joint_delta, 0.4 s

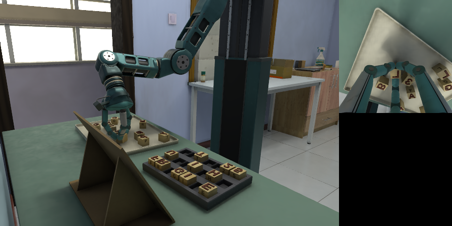R joints 19 26 72 40 -102 89, 516 -75 37, 0 0 -100, -17 -98 0, 21, tips 0 -10 152, 9 5 153, -32 19 153. Torso joints 701. Base. Camera 960 600 332, -69 -68 -27, -70 71 1

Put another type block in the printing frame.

R484501578513454570485t500504498i495496497m514492496 B500500500
